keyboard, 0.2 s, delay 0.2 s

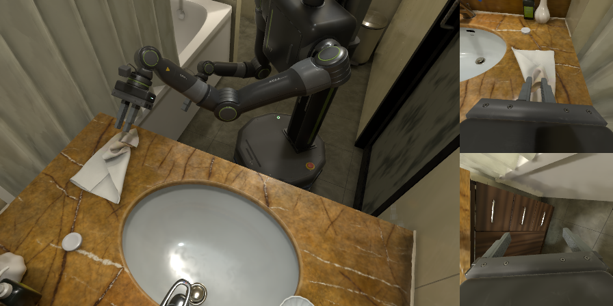R -170 957 932, -45 57 -69, -6 75 66, 110. L -286 639 543, -34 59 -73, -90 1 43, 19. Camera 1527, 3 81 58, 100 -4 0

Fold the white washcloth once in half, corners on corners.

L> a8 f14 s4 z10
